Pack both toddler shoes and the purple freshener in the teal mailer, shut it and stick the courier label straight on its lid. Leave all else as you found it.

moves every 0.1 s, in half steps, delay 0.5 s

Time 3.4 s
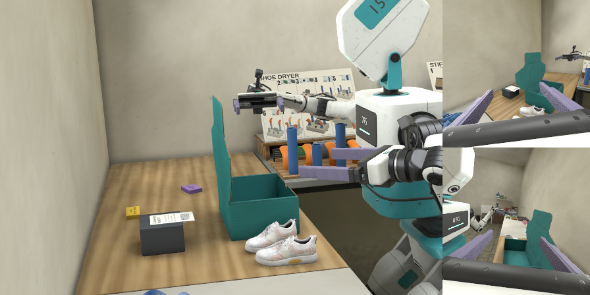C512 R525571718501507400400499499128e591588813 L546581569422507563562493578128e631634562

hold
R500496500 L500494500
R500484500e500484500 L500484500e500484500
R500468500e500466500 L500468500e500468502
R500454500e500456500 L500454500e500456500
R500448500e498456500 L500446500e499450494
R500452500e498458500 L500452500e499454496
R500458500e500460500 L500458500e500460500
R500460500e500460500 L500460500e500460500
R500460500e500460500 L500460500e500460500
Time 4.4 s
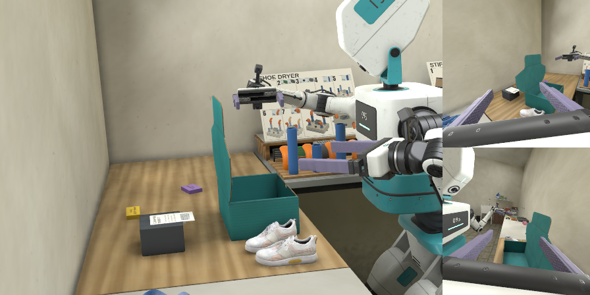C512 R525566718501507400400499499128e591585813 L546575569422507563562493578128e631630562

R500462500e500460500 L500462500e500462502
R500464500e502460500 L500464500e502462502
R500472500e504460501 L500472500e503468507
R500486500e504474501 L500486500e501482506
hold
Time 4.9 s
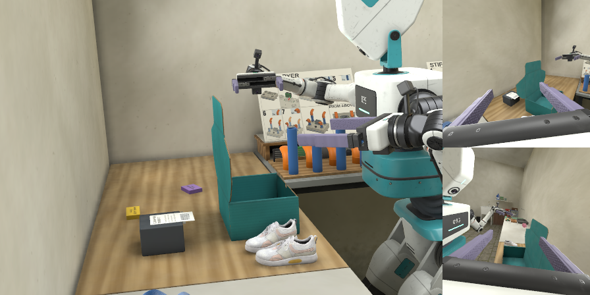C512 R525554718501507400400499499128e590573813 L546562569422507563562493578128e630617561

hold
hold
hold
R500498500
B493500505
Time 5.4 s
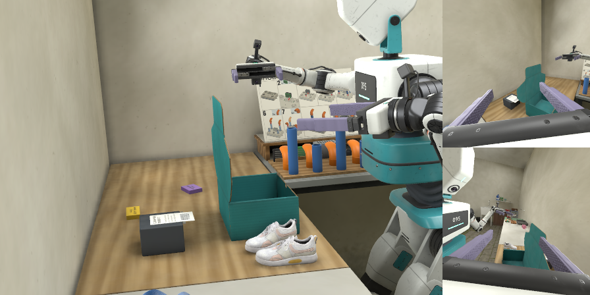C512 R525547718501507400400499499128e591563813 L546556569422507563562493578128e631609562

B480500513
B471499520
B473499519
B485500510
hold
hold
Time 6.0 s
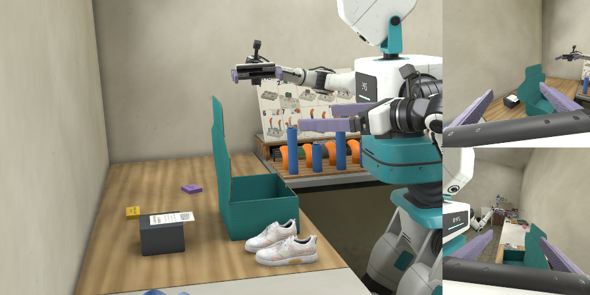C512 R526547717502507400400500498128e591563813 L548556568422507562561493579128e632609562

hold
hold
hold
hold
R481516513505506497470
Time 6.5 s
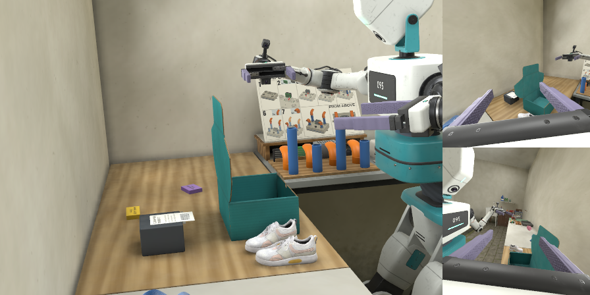C512 R534547713506507400400499494128e595563811 L563556565419507558558493581128e648609563

R460532527511512494500
R440548537516518491500
R428558543520524490500
R425564546523526488500
R427562549523526488500
R429564547523526488500
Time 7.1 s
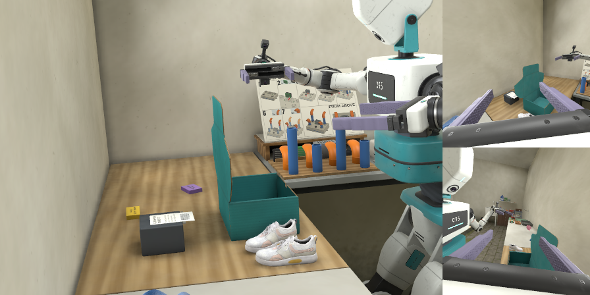C512 R532548714504508400400500496128e595563811 L563556565419507559558493581128e648609563

R434564546523526488500
R436564542523526488500
R439562541523526488500
R443562541523526488500
R445562540523524488500
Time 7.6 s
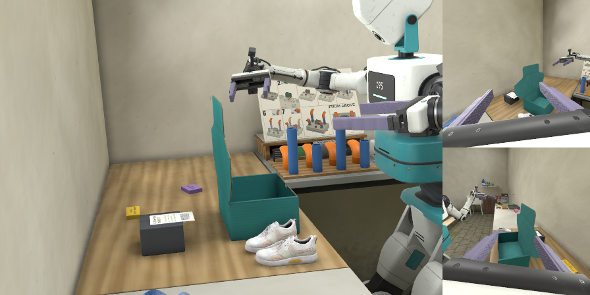C512 R514563726486527405402509517098e594563811 L563556565419507559558493581128e648609563

R450564537523524488500
R452562537523526488500
R454562536522526490500
R456562534522526490500e484492491
R461562533521526488500
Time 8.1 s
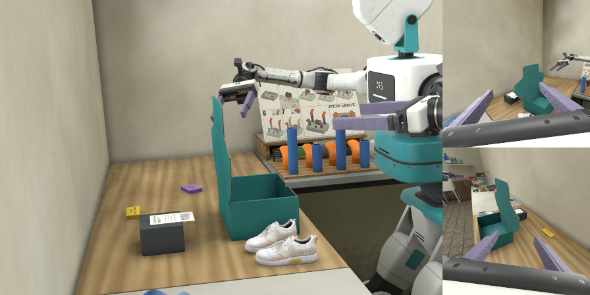C512 R497581738469548418411514542098e590563809 L563556565419507559558493581128e648609563

R463560533521526488500
R467562530523524488500
R470562529523524488500
R473560525523526488500
R477556524522524490500
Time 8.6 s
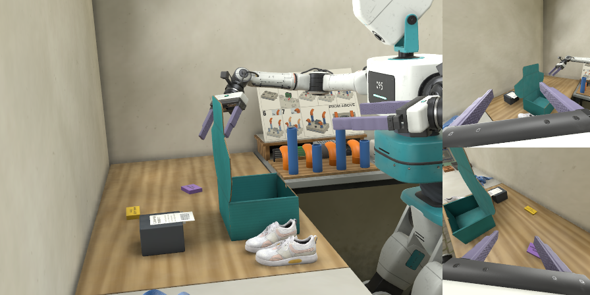C512 R484598748459567438425513564098e585563806 L563556565419507559558493581128e648609562

R482544519518520491500
R487532516513514495500
R494518509507508497500
hold
hold
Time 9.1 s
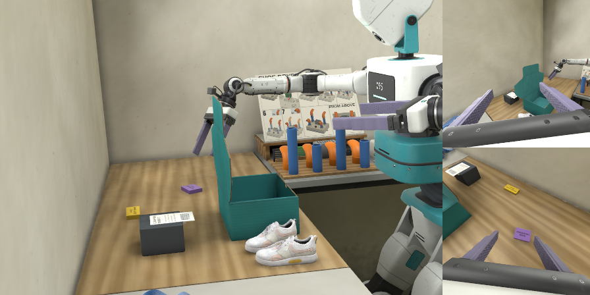C512 R475615757456582464443506582098e577563801 L563556565419507559558493581128e648609562

hold
R493516494
R484536489
R475554485
R469562482500498500500
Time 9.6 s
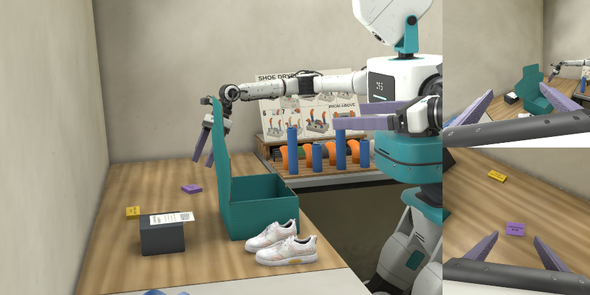C512 R472622760457587477453500588098e573563797 L563556565419507559558493581128e648609562

R471558484
R476548487
R482536490
R486528491
R491514496
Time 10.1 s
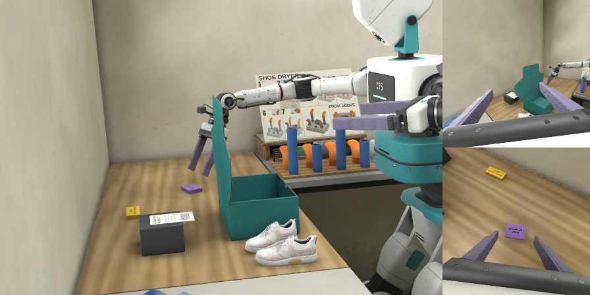C512 R468631758457587477453500588098e570566794 L563556565419507559558493581128e648609562

R498504500
hold
R500500500500500500461
hold
hold
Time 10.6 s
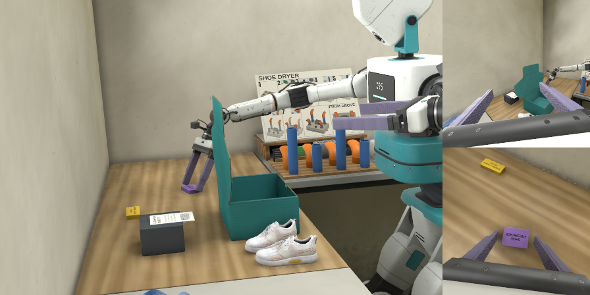C512 R463642754458587477452500588098e564572786 L563556565419507559558493581128e648609562

hold
hold
hold
hold
hold
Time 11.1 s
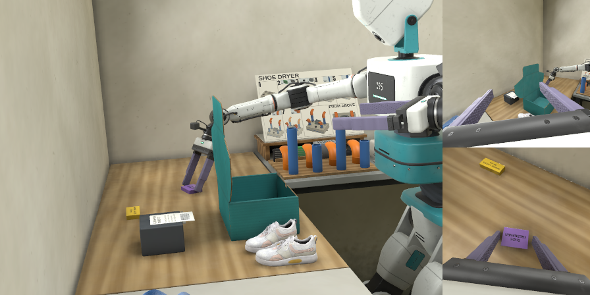C512 R462642754457587477452500588077e564572785 L563556565419507559558493581128e648609562

Le489504504
Le467510510
Le451514511
Le447514512
Le445512511
Le443508511
Le460504508
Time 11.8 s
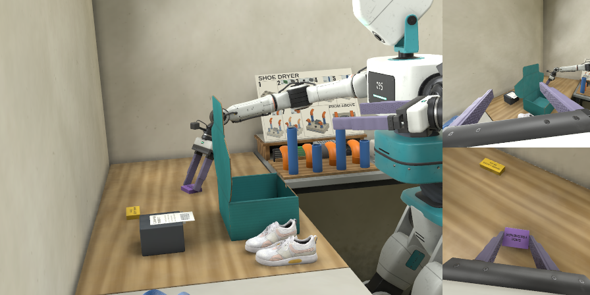C512 R462642754457587477452500588068e564572785 L563555565419507559558493581128e647609563

hold
hold
hold
R502474500 L487514516498496491460e527504499
R508446502 L471530533497490485460e540508504
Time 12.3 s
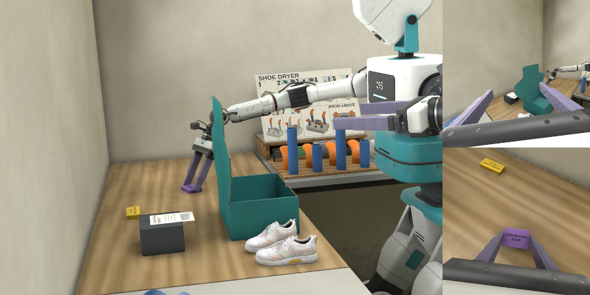C512 R462642754457587477452500588068e564572785 L563556565419507558558493581128e632613566

R524424505 L460542547496486479460
R540414506 L452550556495482473500
R550410506 L452554558496482471460
R553410502 L454554556496482471478
R558424483500504498500 L457554552496482471500
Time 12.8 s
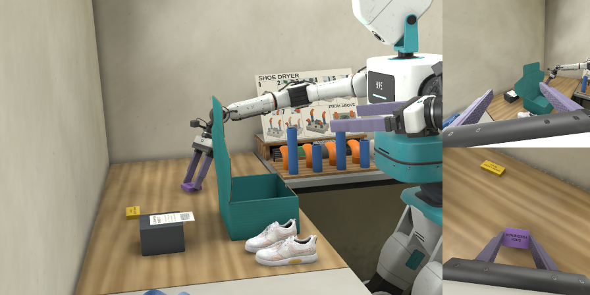C512 R463639754457587477452500588068e564571786 L560558568418511557556492582128e632613566

R564442458500508498500 L457554551494482470500
R564468435500512498500 L460554547494482470500
R561490420498514498500 L462554545496480471500e480460465
R558500414498514500500 L465554544496480471500e467452463
R558500414500514500500 L467554542496482471500e457442461
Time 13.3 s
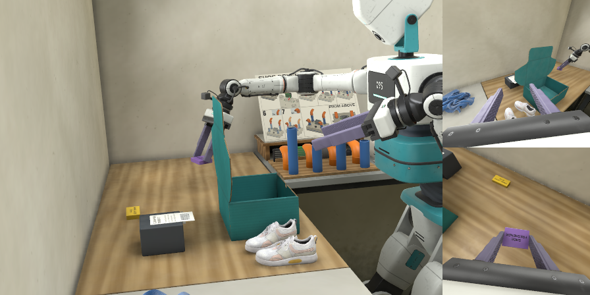C512 R475615755457587477453500588068e573562797 L548572583416535542538483591066e639614567

R556500413500514498500e473488474 L470554539494482470500e444442466
R553500411498514498500 L473554533494482470500e426454483
R545500407498514500500 L474552529496480471500e413476505
R536500403500514500500 L476552530496480471500
R524500399500512498500 L480550531496482471500
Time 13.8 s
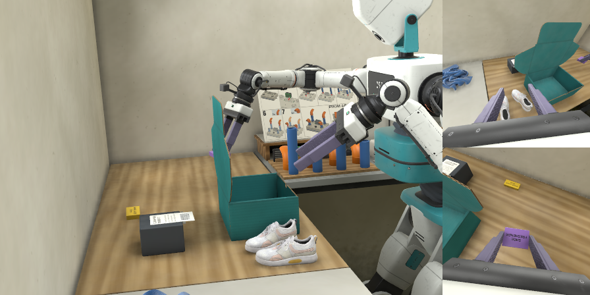C512 R491609735454587483464500593068e576558800 L538587596424560525516481597066e635604558

R515500397498508498500 L482550529496482471500e421484527
R504500397498506500500 L485550525494482470500e431468519
R499500396500506502500 L487548522494482470500e439468520
R495502395500506502500 L487550522496482471500e444476525
R495502395500506500500 L490548520495484473500e449482529
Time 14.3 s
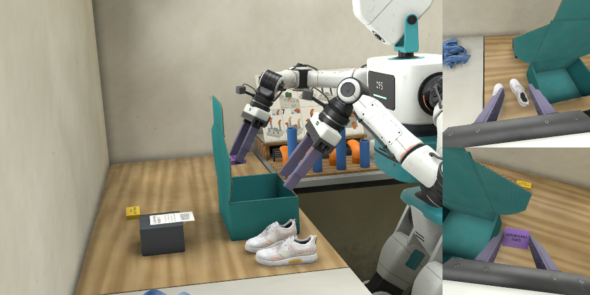C512 R503609710453587489477499597068e565556789 L531602605441580508494485599066e614594557

R494502397498506500500 L493538515496486479500e460488527
R495502401498506502500 L496526509497490485500e474492519
R499510422 L499514506500496492500e488496510
R500516447500502502500
R499514473
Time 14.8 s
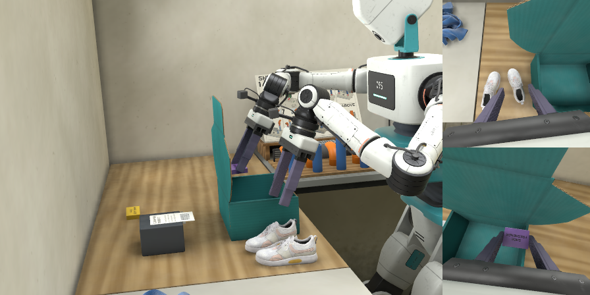C512 R503610681452588493484500599068e552555763 L527615612466594495473495596066e595588565

hold
R500500500
hold
R500504500 L500502498500500500504
R500528500 L499518494500504500500e509492487
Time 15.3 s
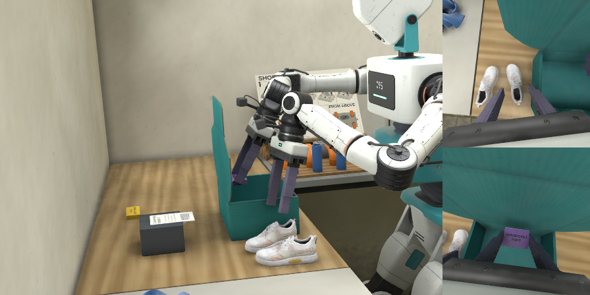C512 R502612660452588495488500599068e548555739 L526620614476597491467500595066e589586569

R500556500 L496536489500508500500e519490477
R500584498 L490556488
R500596498 L486570491
R500588498 L485568495
R500568498 L484554497
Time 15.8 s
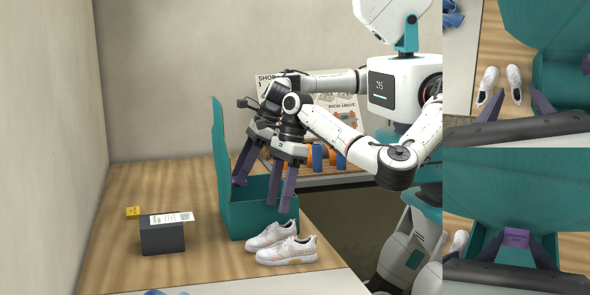C512 R502613660452587494488500599068e548556738 L526621614475597492468500595066e589586569

R502548498 L488542498
R502534500 L492532498
R500518500 L496516499
R500506500
hold
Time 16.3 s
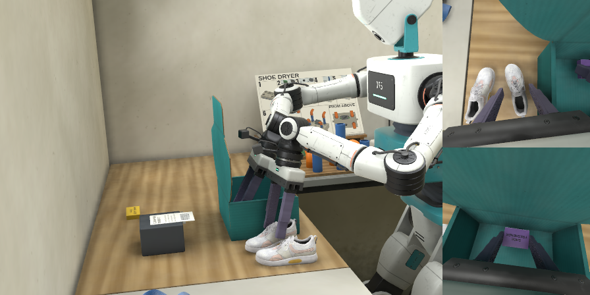C512 R502636659452588495488500599068e549567737 L523637611476597492471500596070e593589567

R500502502500500500515 L500500498500500500470
hold
hold
hold
hold
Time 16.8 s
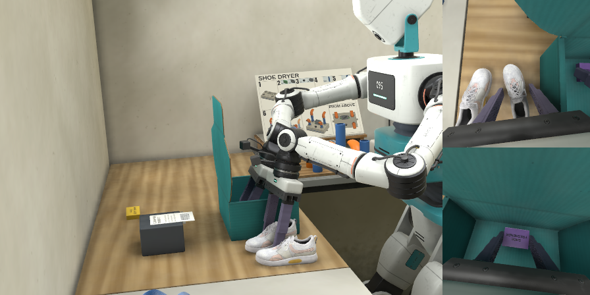C512 R502642659452587494488500599068e550571736 L521642611475597492471500596070e594591568

hold
hold
hold
hold
hold
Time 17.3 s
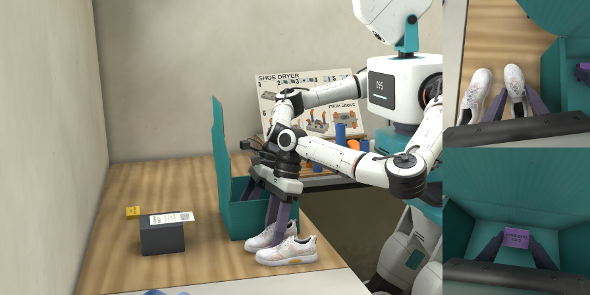C512 R502642659452587494488500599068e550571736 L521642611475597492471500596050e594591567

R500472498
R500442500
R502420502
R505408505
R510400510e495440513
R513400519502496500485e498438520
R510410533504486501500e500454539
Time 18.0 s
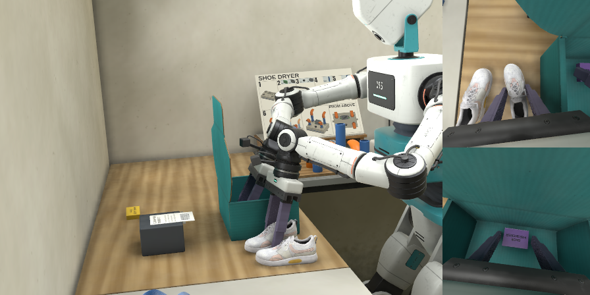C512 R502638659452587494488500599083e549570737 L521642611475597492471500596050e594591567

R503424546507476504500e504462560
R498442551507468506500
R496456552509466504500 L498496500
R494462552509466504500 L500474502
R496462552509466506500 L500444502
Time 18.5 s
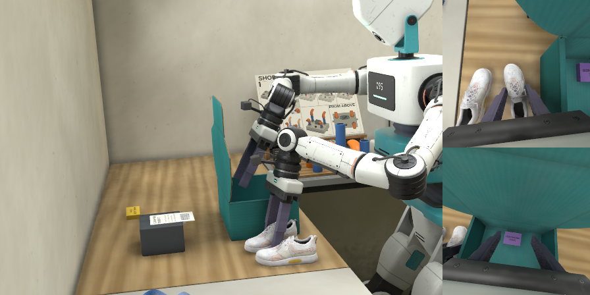C512 R505612663451587493485499599083e548556741 L521642611475597493471500596050e594591567

R495462554509466506500 L502414500
R495462554509466506500 L506398501e479446492
R496462552507466506500 L504394509500502500500e473422491
R496460552507466506500 L502400523e467416500
R495462554509464504500 L497432556500504498500e458422518
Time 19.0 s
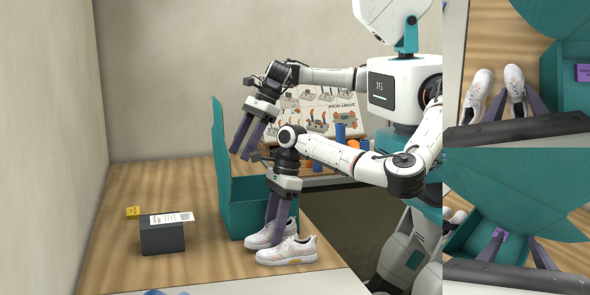C512 R504598677451586485456491589068e551549759 L521639611475597493471500596050e593590567

R495462554509464504500 L488466589500508498500e447440540
R495464554509466506500 L485488607500508500500e444458556
R496464552509466506500 L484496611500508500500e446474565
R492466547509466506500 L484500609502508500500e448488575
R488470540509466506500 L482500609502508500500e453496580
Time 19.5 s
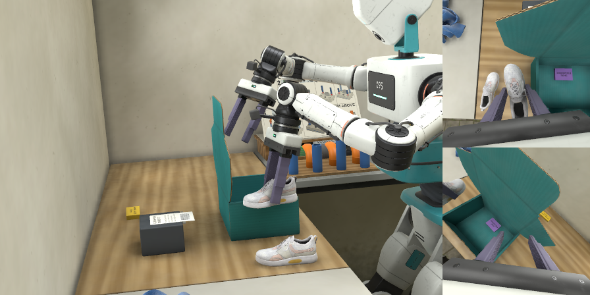C512 R503587691452584475431481569068e558546776 L522612615475596493472500596050e587574566

R482478529509464506500 L482500611502508502500e459492582
R476486520509464506500 L484500611502508502500e465492585
R468494508509466506500 L484500609500510502500
R462500498509466506500 L483500605500508502500
R459504492509466506500 L485508583502506500500
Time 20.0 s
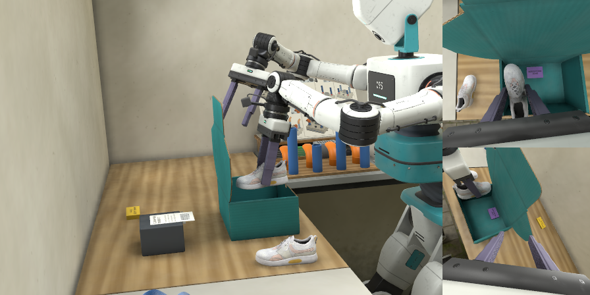C512 R502577705457584467413472541068e566546788 L518610644476597494479500598050e572564582

R461506490507466507500 L491518557
R467504491507472507500 L494516527
R475504495505482505500
R487502495504490503500
L500498500
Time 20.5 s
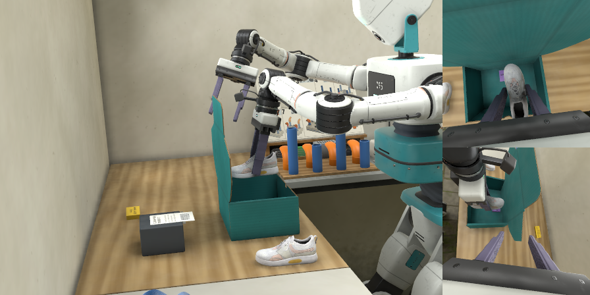C512 R493574709466585461406466508068e565546787 L514610674475597496487501599050e563561608

hold
hold
L500528500
L500558500
L500584498
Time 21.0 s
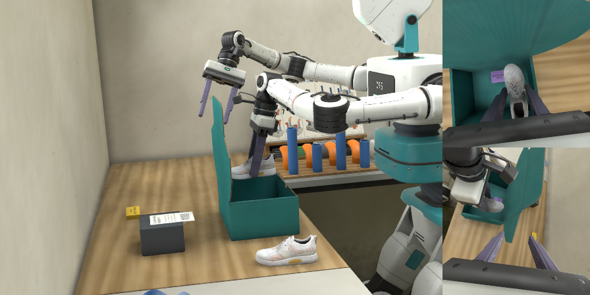C512 R487575707470586459408462488068e560546780 L513613679475597497488500599050e562562614

L498594500
L500586500
L500566500
L500548500
L500536500500500502513
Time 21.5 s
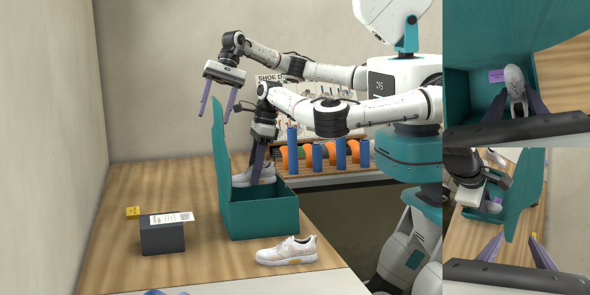C512 R487575707470586459408462488068e560546780 L513621679475597497488500599050e562565614

L500518500
L500504500500500500500
L500500500
hold
hold
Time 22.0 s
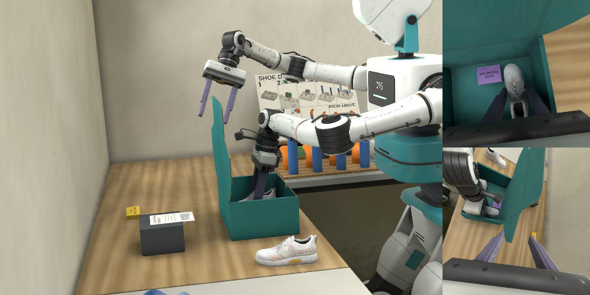C512 R487575707470586459408462488068e560546780 L513640679475597497487500599050e564575614

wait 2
L500474500
L500444500
L502420500
L506408499
L513402496
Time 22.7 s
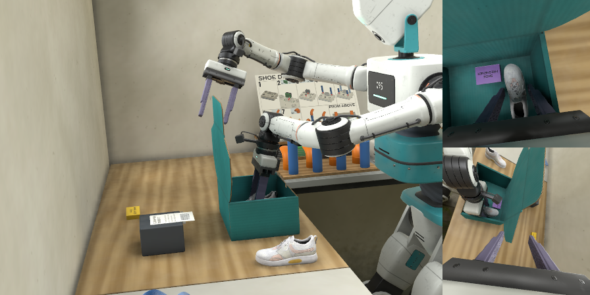C512 R487575707470586459408462488068e560546780 L513641679474597497487500599063e564576614

L519404487500500500515
L525428458500502502500
L528458424499506504500
L527482406499506506500
L526496399499506506500
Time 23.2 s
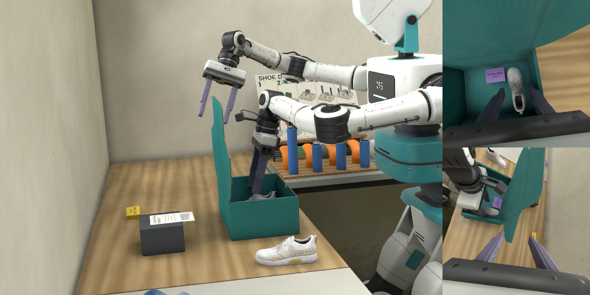C512 R487575707470586459408462488068e560546780 L514623679474597497488500599063e563569613

L527502397499508506500
L527502397499508506500
L527502397499506504500
L527502397499506504500
L527502397499506506500
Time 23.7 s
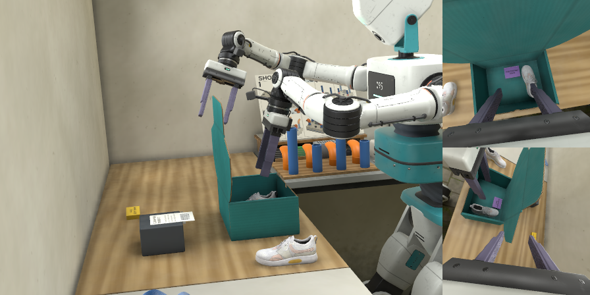C512 R487575707470586459408462488068e560546780 L521609662469595498491499600078e566562597

L526502399499506506500
L524504399499506506500
L524510399499506504500
L522520400498504502500
L518528402498502502500
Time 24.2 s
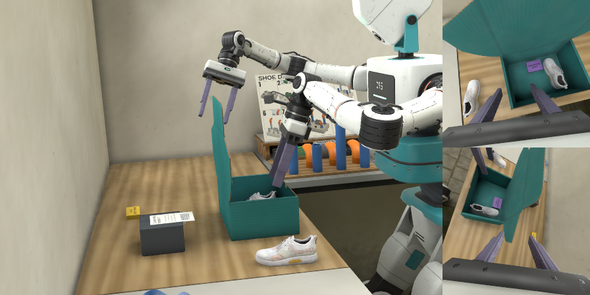C512 R487575707470586459408462488068e560546780 L528609634463593500498499600078e581564570

L515538405
L514542411
L513536427
L509526447
L504514472
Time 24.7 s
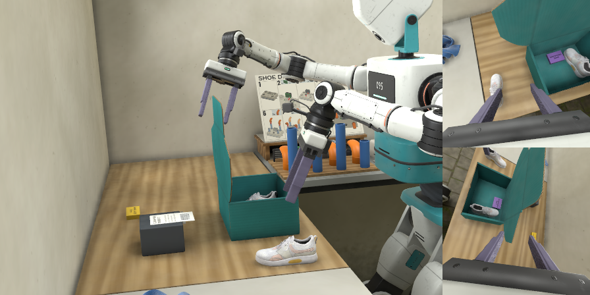C512 R487575707470586459408462488068e560546780 L534612606459591502503500600078e607565550

hold
hold
L500500500
L498504500
L492518500
